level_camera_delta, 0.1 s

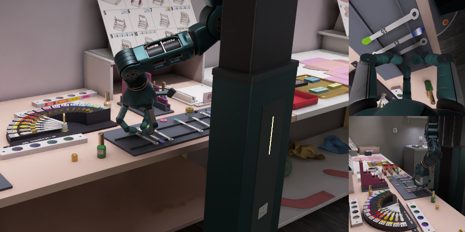R -80 526 1335, 3 100 8, -32 8 -94, 20, tips 0 -19 136, 16 9 136, -16 9 136. Base. Camera 564, 1 33 94, 100 -4 0

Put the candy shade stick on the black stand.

R514504496501502499499t500501500i500499500m500500500 B500500500
